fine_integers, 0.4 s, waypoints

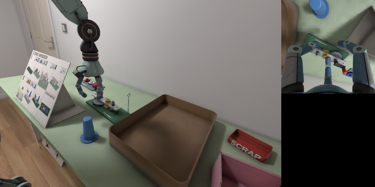R 359 -232 144, -1 -1 -100, 24 97 -1, 57, tips 0 -36 147, 32 18 147, -31 18 146. Base. Camera -2 -637 403, 81 39 -43, 47 -88 8
35860,-23187,14437,-3829,-31107,120,5663,0,-3610,14661,3161,1842,14680,-3138,1817,14643,0,0,0

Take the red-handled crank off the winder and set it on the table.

47634,-12198,15179,-3831,-31156,21,5617,0,-3652,14693,3151,1846,14686,-3192,1841,14691,-2,1,0
